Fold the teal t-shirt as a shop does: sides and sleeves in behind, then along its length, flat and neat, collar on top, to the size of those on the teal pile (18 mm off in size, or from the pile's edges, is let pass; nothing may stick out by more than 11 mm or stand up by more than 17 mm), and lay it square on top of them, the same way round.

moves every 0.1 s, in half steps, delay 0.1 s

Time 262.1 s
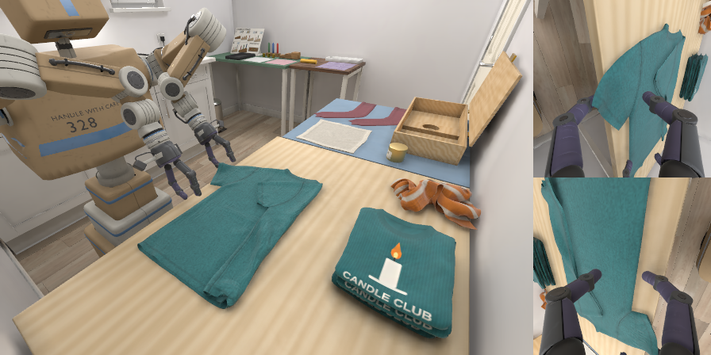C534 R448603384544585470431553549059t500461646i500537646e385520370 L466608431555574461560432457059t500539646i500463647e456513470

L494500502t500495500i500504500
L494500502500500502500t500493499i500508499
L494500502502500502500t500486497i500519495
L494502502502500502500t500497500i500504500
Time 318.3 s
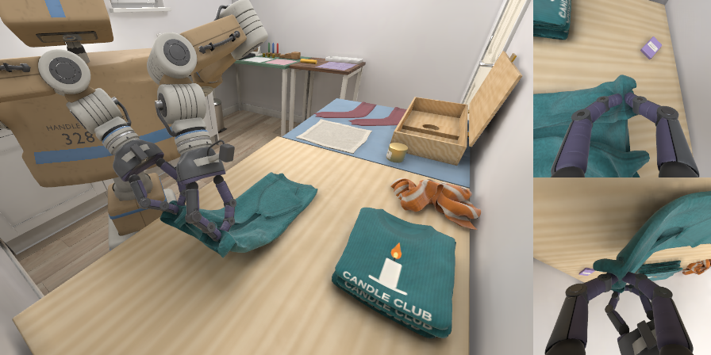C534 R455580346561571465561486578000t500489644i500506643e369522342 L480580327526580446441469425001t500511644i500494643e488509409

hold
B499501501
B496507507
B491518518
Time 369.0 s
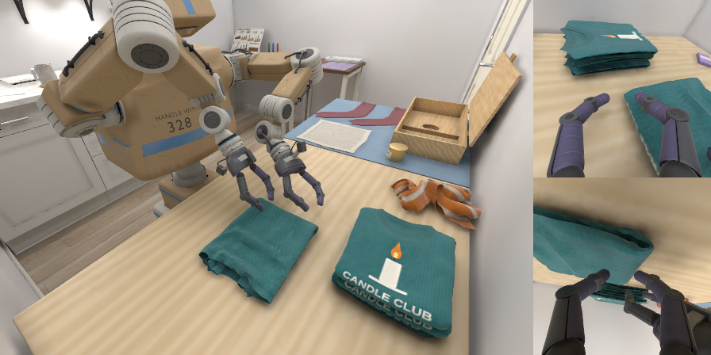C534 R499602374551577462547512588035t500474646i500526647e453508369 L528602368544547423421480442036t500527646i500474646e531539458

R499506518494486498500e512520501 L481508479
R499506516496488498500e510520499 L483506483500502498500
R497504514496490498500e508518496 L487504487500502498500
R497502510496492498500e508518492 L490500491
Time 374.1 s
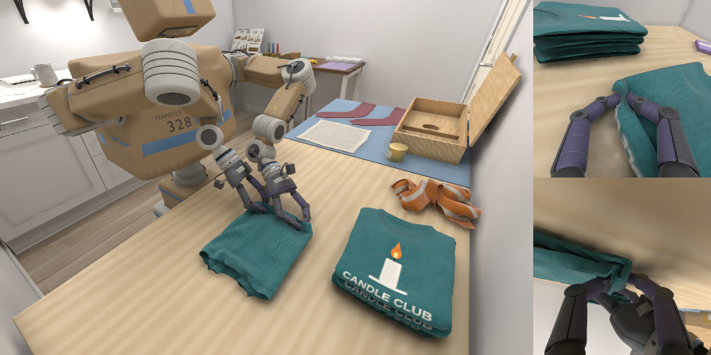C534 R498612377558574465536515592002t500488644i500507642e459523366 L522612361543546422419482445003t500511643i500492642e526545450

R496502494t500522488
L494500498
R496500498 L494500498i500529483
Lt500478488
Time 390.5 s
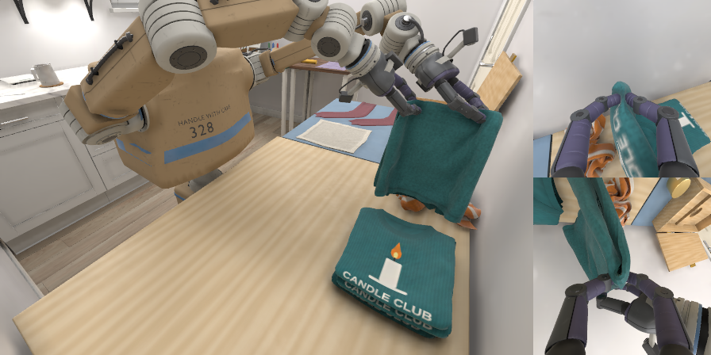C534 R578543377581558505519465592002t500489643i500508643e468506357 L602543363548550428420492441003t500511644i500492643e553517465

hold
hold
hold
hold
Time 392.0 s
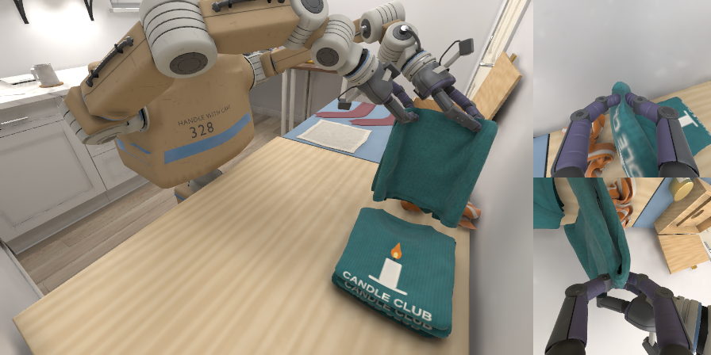C534 R578548377581558505519465592002t500489643i500508643e468508355 L602548362548550428420492441003t500511644i500492643e554520466

R494512498 L494512498
R494512498 L494512498
R492512496 L492512496
R491512489 L490512493
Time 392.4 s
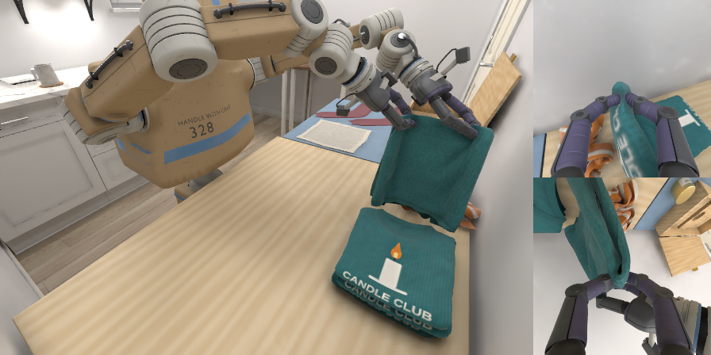C534 R578551377581558505519465592002t500489643i500508643e468509353 L601551362548550428420492441003t500511644i500492643e555522466

R489512487 L487510489
R487510485 L487510485
R485506485 L487506485
R485504483 L487502485
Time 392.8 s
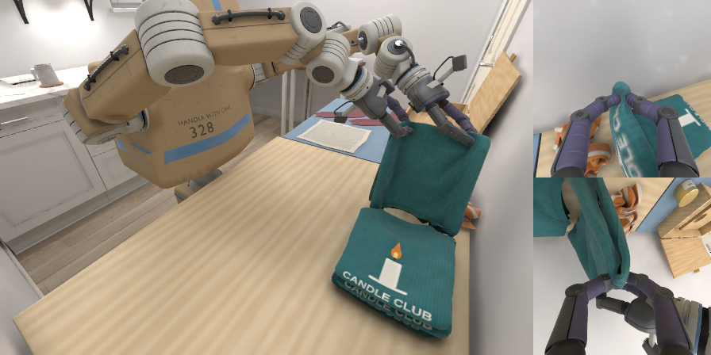C534 R576554374581558505519465592002t500489643i500508643e467509349 L600554359548551428420492441003t500511644i500492643e554523463

R487502485 L487500487
R487500485 L487500487
R487498487 L487500487
R487498485 L487498485
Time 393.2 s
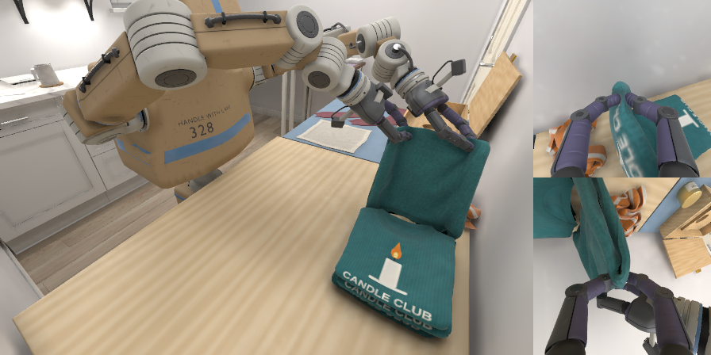C534 R574555371581558505519465592002t500489643i500508643e465510346 L598555356548550428420492441003t500511644i500492643e553523461

R487498485 L485498485
R487498485 L487498485
R487498485 L487498485
R487498485 L485498485
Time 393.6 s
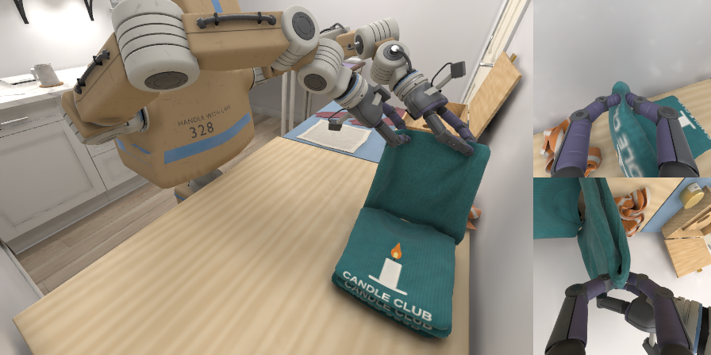C534 R572555368581558505519465592002t500489643i500508643e463509342 L596555353548550428420492441003t500511644i500492643e552523457

R485500483 L487498485
R487500485e491498489 L487500485
R487500485 L487500485
R487498485 L487500487
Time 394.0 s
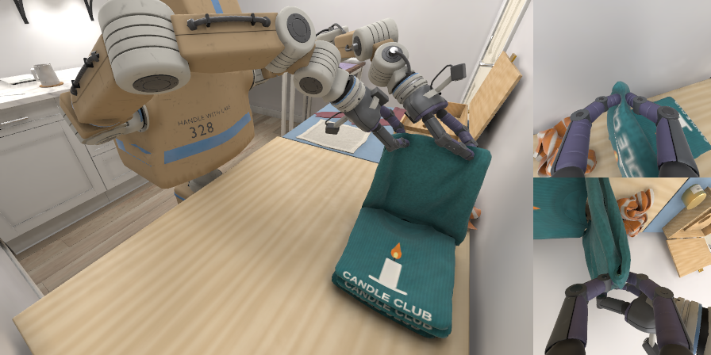C534 R570555364581558505519465592002t500489643i500508643e461509340 L593555349548551428420492441003t500511644i500492643e550523454

R487500485 L485500487
R487500485 L487500487
R487500485 L487500485
R487500485 L487500485
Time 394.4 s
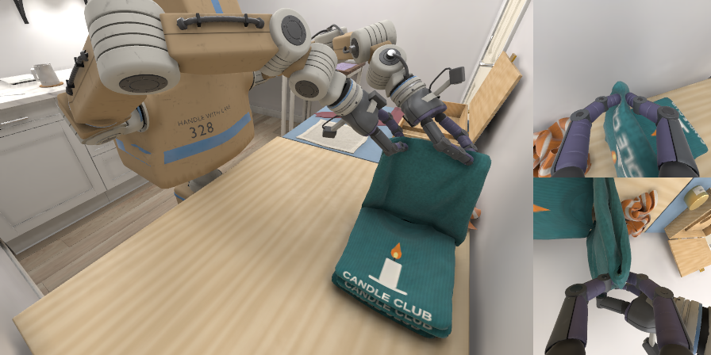C534 R568556361581558505519465592002t500489643i500508643e459509336 L591556346548551428420492441003t500511644i500492643e548523451

R487502485 L487500487
R489502487 L487502489
R490500491 L490500491
R492500494 L492500494
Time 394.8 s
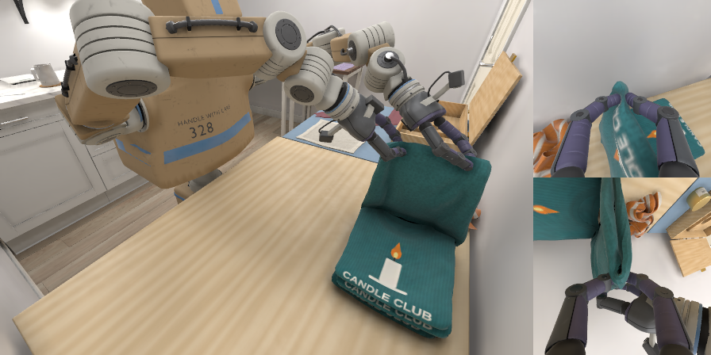C534 R565557358581558505519465592002t500489643i500508643e457509334 L589557343548551428420492441003t500511644i500492643e546524448

R494498496 L494498498
R494498498 L496498500
hold
hold
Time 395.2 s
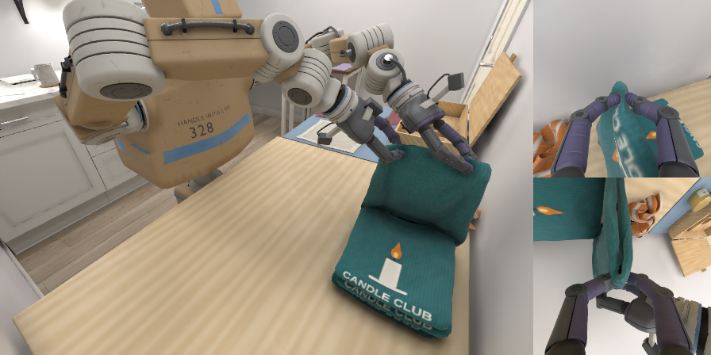C534 R565557357581558505519465592002t500489643i500508643e456510333 L588557342548550428420492441003t500511644i500492643e545524447

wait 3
R500496504 L498496506
hold
R500496504
L498498504
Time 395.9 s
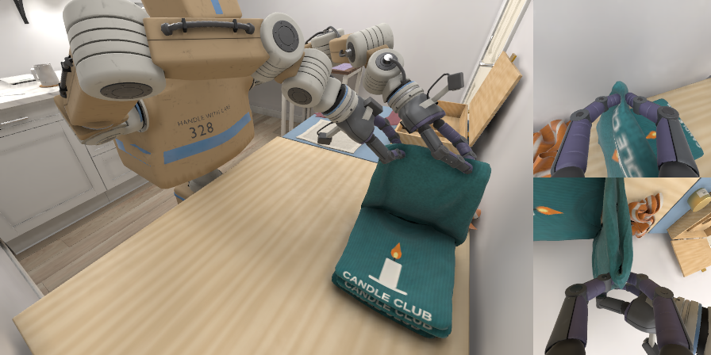C534 R565557357581558505519465592002t500489643i500508643e456509333 L588557342548550428420492441003t500511644i500492643e545524447

hold
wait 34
R496498500 L498498500
R496500498 L496500498
R492502494 L492502496
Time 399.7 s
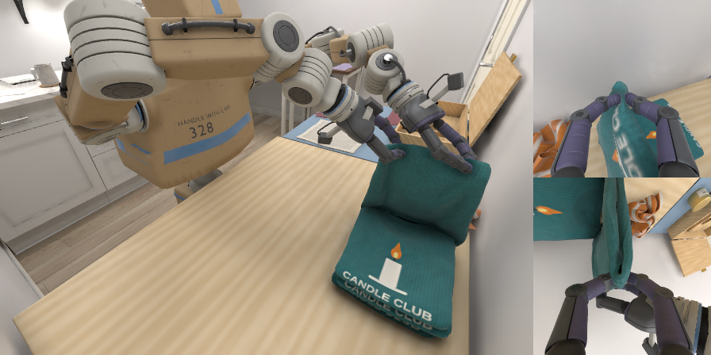C534 R565557357581558505519465592002t500489643i500508643e456510333 L588557342548550428420492441003t500511644i500492643e545524447

R491506489 L490504491498498500500
R489508487500500498500 L489506489
R487508485 L487508487
R487508485 L487508487
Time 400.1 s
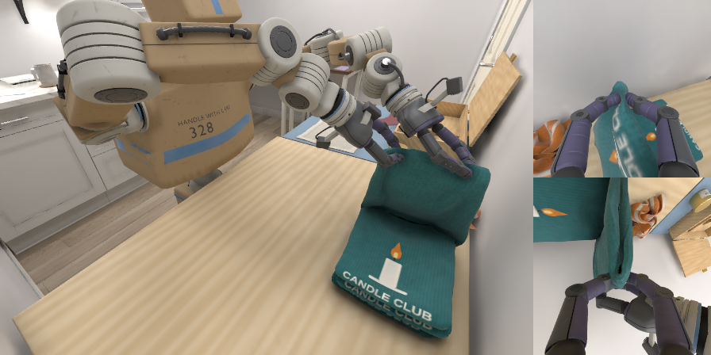C534 R563559354582557505519465592002t500489643i500508643e454511330 L587559340549550428420492440003t500511644i500492643e544525445

R487508485 L487510487
R489510485 L489510487
R489510487 L489510487
R489508487 L489510487
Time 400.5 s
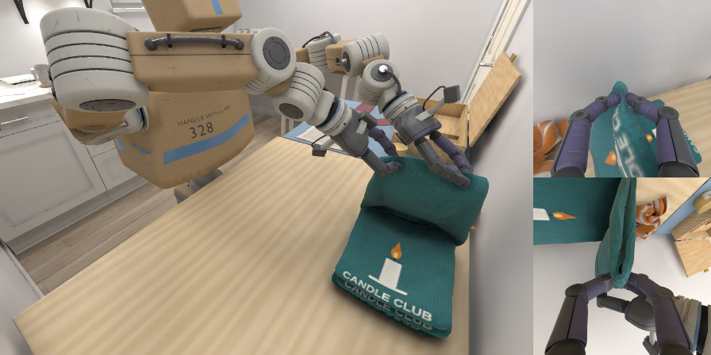C534 R561561351582557505519465592002t500489643i500508643e452513327 L585561336549550428420492440003t500511644i500492643e541527441

R489508487 L487508489
R489510487 L487508489
R489510487e494504494 L489510489
R491510489 L491510489
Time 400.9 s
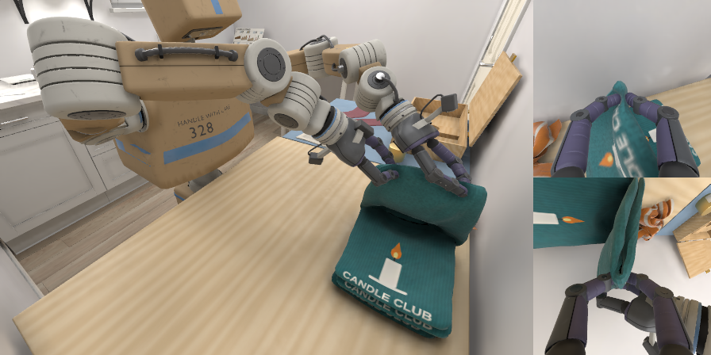C534 R559564348582557505519465592002t500489643i500508643e450514324 L583564333549550428420492440003t500511644i500492643e538529438

R490508491 L492508494
R492504494 L492504498
L494502500
R498498502
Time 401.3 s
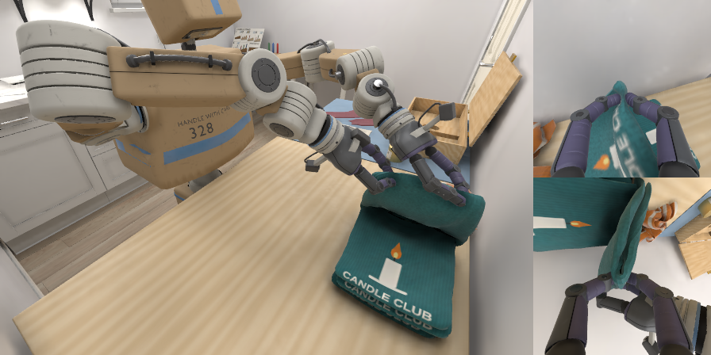C534 R558566345582557505519464592002t500489643i500508643e449514323 L581566331549550428420492440003t500511644i500492643e537530436

hold
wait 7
L500496506
R500498504 L500498508
R502498506 L499498510 B500498500
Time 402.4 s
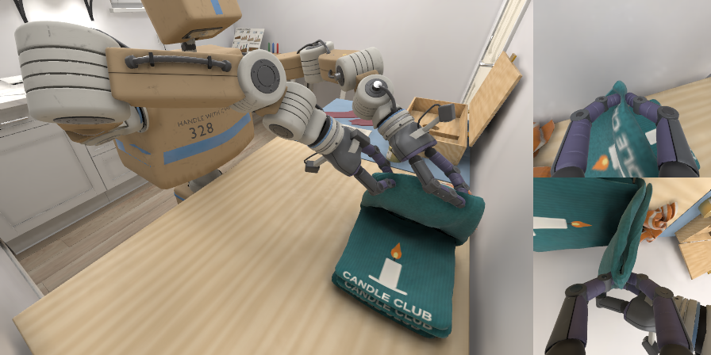C534 R558566345582557505519465592002t500489643i500508643e449514323 L582566331549550428420492440003t500511644i500492643e537530436

R504498508 L501498512 B500496500
R503496510 L503496512 B500495500
R505496512 L505496514 B500493500
R507496516 L507496516 B500492500
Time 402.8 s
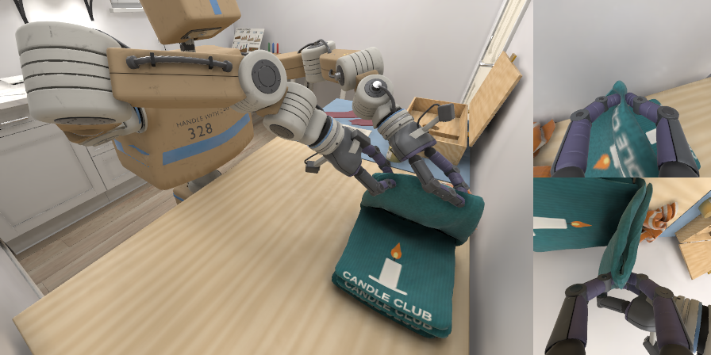C534 R558566346582557505519465592002t500489643i500508643e449514323 L581566331549550428420492440003t500511644i500492643e538530436

R509498517 L509498519 B500491500
R511498521 L511498523 B500489500
R513496523 L513498525 B500487500
R513496523 L513496523 B500487500
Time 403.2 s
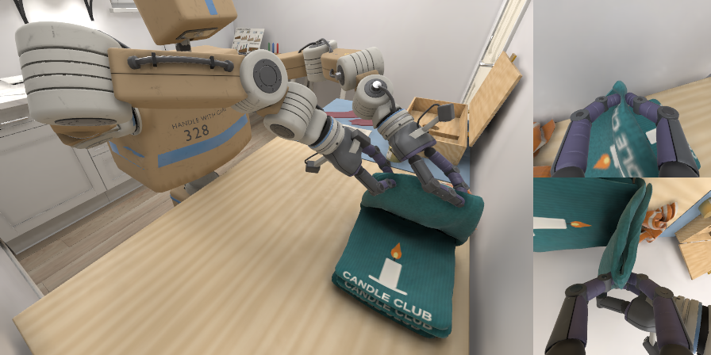C534 R558566346582557505519465592002t500489643i500508643e449514321 L582566331549550428420492440003t500511644i500492643e539530437

R515496525 L514496527 B500486500
R516498527 L516496529 B500485500
R514498527 L516498529 B500484500
R516496529 L516498529 B500483500
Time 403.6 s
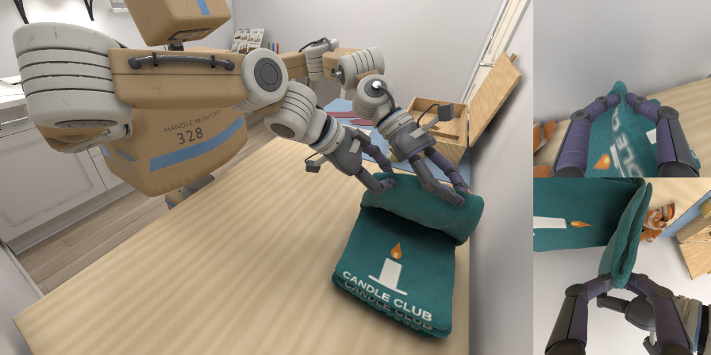C534 R558566346582557505519465592002t500489643i500508643e450515320 L582566331549550428420492440003t500511644i500492643e540529437

R516496529 L516498529 B500483500
R518498529 L516496531 B500483500
R518498529 L518496531 B500483500
R516496529e524500530 L518496529 B500483500
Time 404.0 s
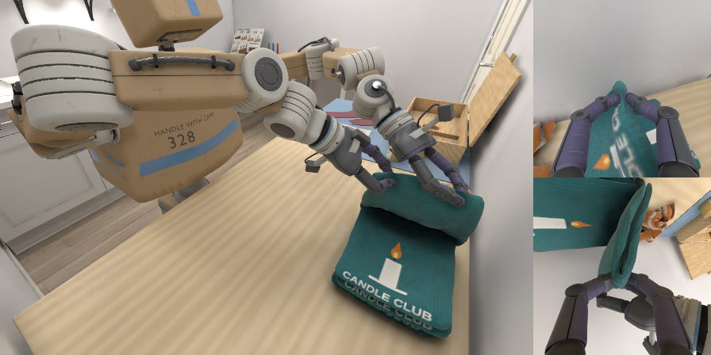C534 R558566346582557505519465592002t500489643i500508643e451515319 L582566331549550428420492440003t500511644i500492643e540529437

R514496527 L516498529 B500483500
R514496527 L516498529 B500483500
R516498527 L514498527 B500484500
R515498525 L513498525 B500485499
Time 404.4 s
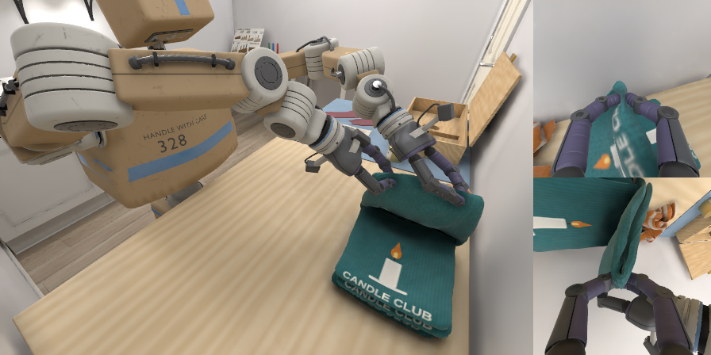C534 R558566345582557505519465592002t500489643i500508643e450515319 L582566331549550428420492440003t500511644i500492643e538529437

R515496525 L515498525 B500486499
R513496525 L515496523 B500486500
R511496521 L511496521 B500487500
R509498517500502500500 L509496519 B500489500
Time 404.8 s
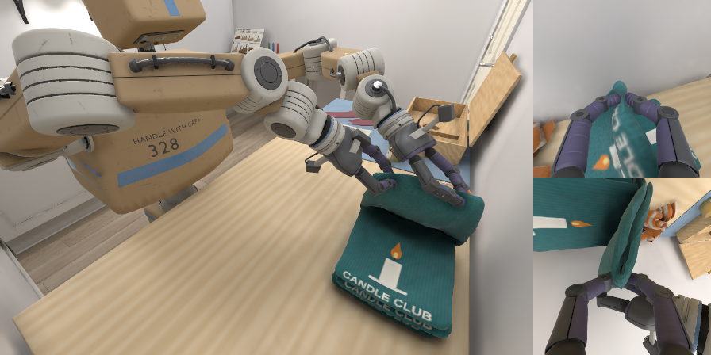C534 R558566346582557505519465592002t500489643i500508643e450516319 L582566331549550428420491440003t500511644i500492643e537529436

R507498516 L509496519 B500490500
R507498514 L507496514 B500491500
R503496512 L505498512 B500493500
R502496508 L502498508 B500495500
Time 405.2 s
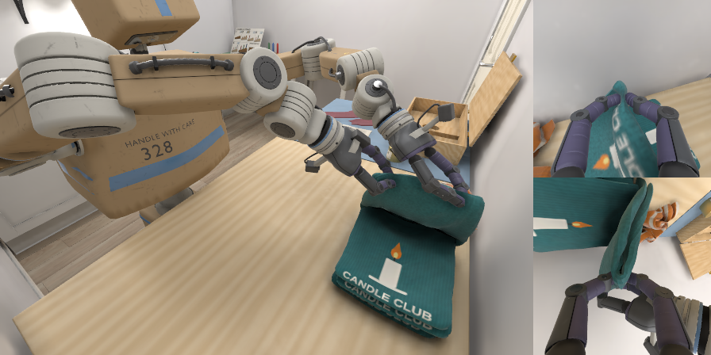C534 R558566345582558505520465591002t500489643i500508643e450517320 L581566331548550428420491440003t500511644i500492643e536529436

R502496506 L500498506 B500496500
R500498504 L500496504
hold
hold
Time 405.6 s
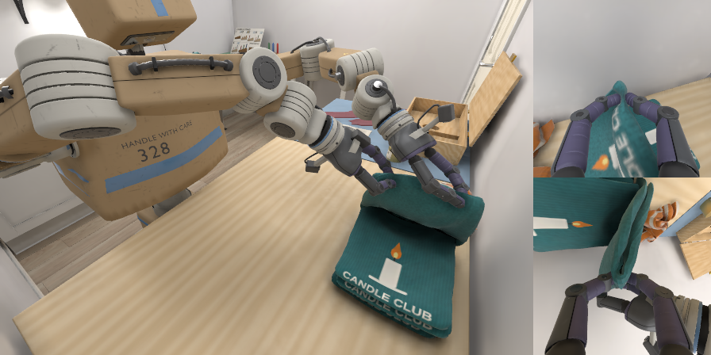C534 R558566345582558505520465591002t500489643i500508643e450517320 L581566331548550428420492440003t500511644i500492643e536529436

hold
hold
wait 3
R496498500 L496498500
R494500498 L494498498
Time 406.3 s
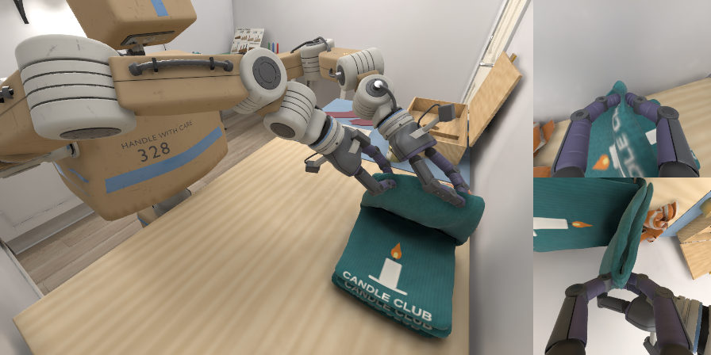C534 R558566345582558505520465591002t500489643i500508643e450517320 L581566331548550428420491440003t500511644i500492643e536529436

R492502496 L492500496
R490502491 L490504493502500498500
R489506489 L489506489
R489508487 L487508487502500498500
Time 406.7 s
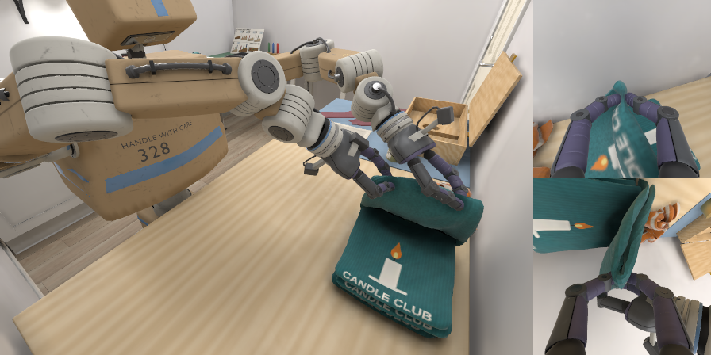C534 R557567344582558505520465591002t500489643i500508643e449518318 L580567329549550429420492440003t500511644i500492643e535529434

R487510485 L487510485502500498500
R485512483502500500500 L485512483504500498500
R483514481 L483512483504500496500
R483514481 L485514483504500496500
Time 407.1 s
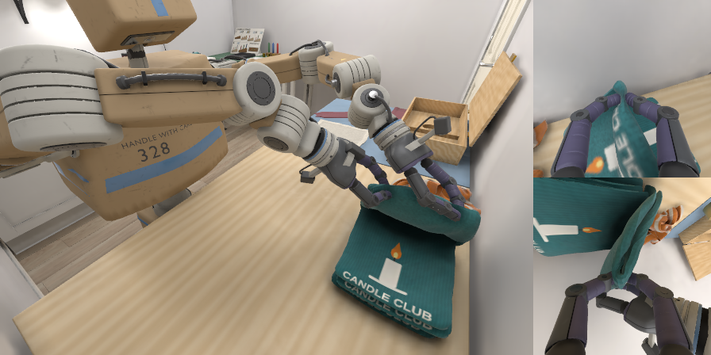C534 R554570340582557505520464591002t500489643i500508643e448519313 L578571326550551430420495440003t500511644i500492643e534530430

R485516483 L485514483
R487516483 L485514483502500498500
R487516483 L485516485504500498500
R485514485502502500500 L487516485504500496500
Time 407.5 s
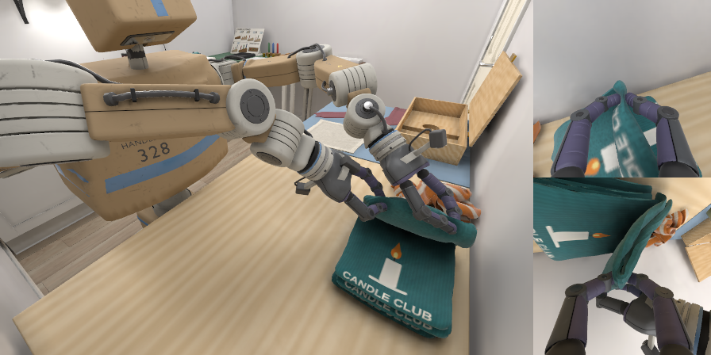C534 R552574337582557505520464591002t500489643i500508643e446521309 L576574322550552431420498440003t500511644i500492643e532531426

R487514487 L487514485
R487514487 L487514487502500498500
R487516487 L487516487504500498500
R489516485 L487516487504500498500
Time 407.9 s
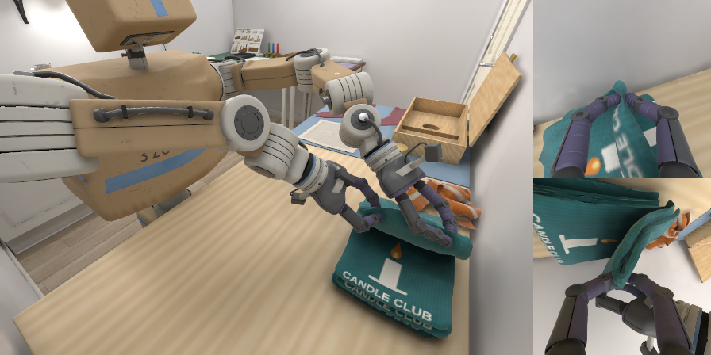C534 R550578334582557505521463591002t500489643i500508643e444523306 L574578319551553432420500440003t500511644i500492643e530533422

R489518487 L487516487504500498500
R489518487 L489516489502500496500
R489516487502502500500e497512490 L489516489502500496500
R489516489e495510490 L489516489504500498500
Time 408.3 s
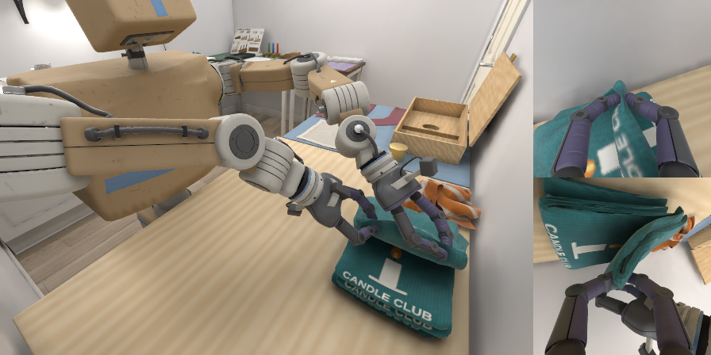C534 R548582331582558505521463590002t500489643i500508643e443525303 L572582316552554434420503440003t500511644i500492643e528535418

R489516489e495510490 L489518489504500498500
R491518487e495514490 L489518489
R491518489e497518490 L490516491502500498500
R490518491500500498500e497516490 L490516491502500496500
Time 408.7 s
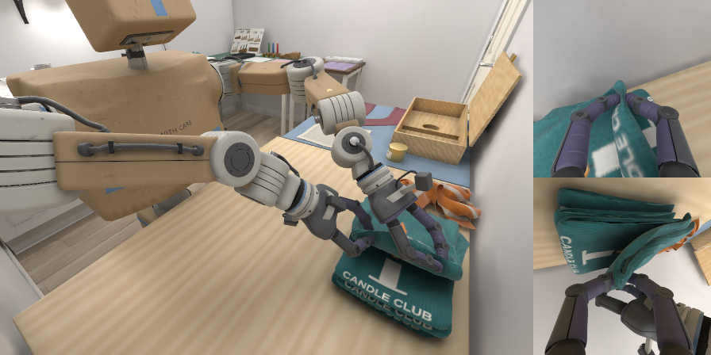C534 R546587328582558505521462590002t500489643i500508643e442527300 L570587314553555435420505440003t500511644i500492643e525538414

R492514492 L490514491502500496500
R492514494502502500500 L492514496502500498500
R494512496 L494510498
R496506498 L494506498502500500500
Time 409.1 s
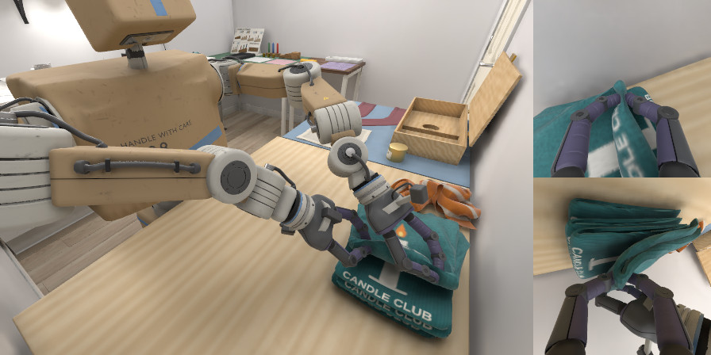C534 R545590327582557505522461590002t500489643i500508643e441529299 L569590312553555436420508440003t500511644i500492643e523539412

R496502498 L496504500
R496500500 L496502502
hold
R498498502
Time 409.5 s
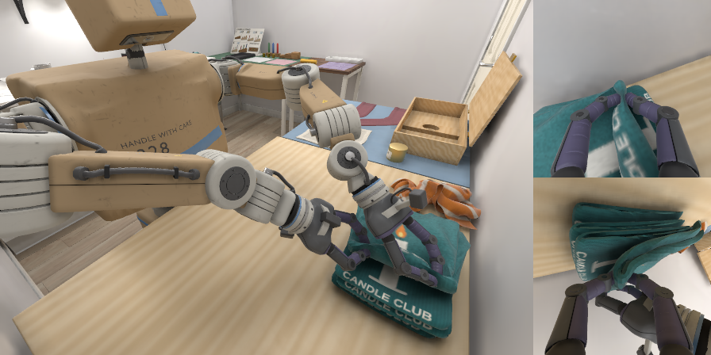C534 R545591326582557505522461590002t500489643i500508643e441529298 L569591311553555436420508440003t500511644i500492643e522540411

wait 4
L496496502
hold
hold
L498496502
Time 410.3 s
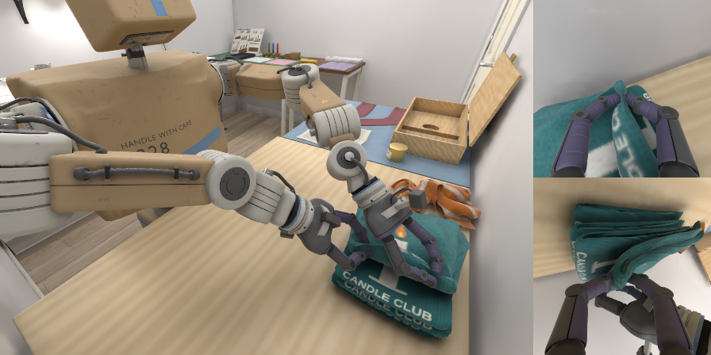C534 R545591326582557505522461590002t500489643i500508643e441530298 L568591311553555436420508440003t500511644i500492643e522540410

hold
hold
L498498502
R496498500 L496498502500500498500
R494498498 L494500500
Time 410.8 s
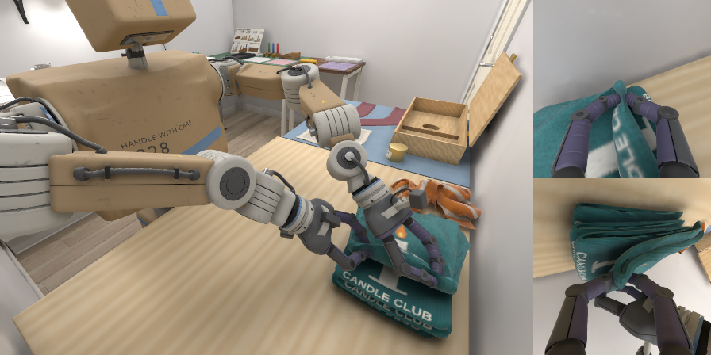C534 R545591326582557505522461590002t500489643i500508643e441530298 L568591311553555436420508440003t500511644i500492643e522540410

R492500496 L494500498502502498500
R492500494 L492500496
R492502492500502498500 L490502493502500498500
R492502492 L490502493502500498500
